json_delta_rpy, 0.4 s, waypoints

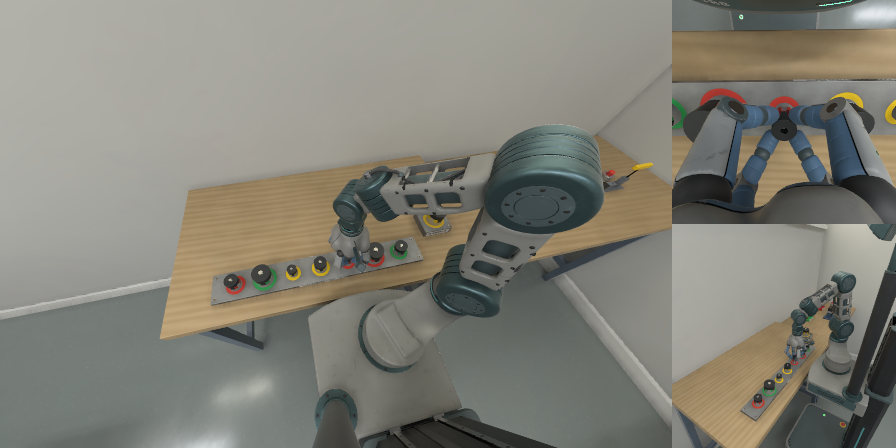R 297 46 59, 0 0 -100, 71 70 0, 24, tips 0 -21 156, 21 0 156, 0 22 156, -22 0 156. Base. Head -12 56. Camera 10 148 685, 54 -12 -83, -21 -98 0

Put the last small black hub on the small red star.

{"arm": {"position": {"x": -0.1, "y": 0.0, "z": -13.1}, "rotation": {"roll": 0.0, "pitch": -0.1, "yaw": 0.0}, "grip": 0.06, "thumb": {"thumb_x": 0.0, "thumb_y": 6.9, "thumb_z": -2.8}, "index": {"index_x": -13.0, "index_y": 0.0, "index_z": -5.8}, "middle": {"middle_x": 0.0, "middle_y": -11.7, "middle_z": -5.1}, "ring": {"ring_x": 12.0, "ring_y": 0.0, "ring_z": -5.2}}, "base": {"forward": 0.1, "left": 0.0, "turn_left": 0.0}, "head": {"pan": 0.2, "tilt": -0.2}}
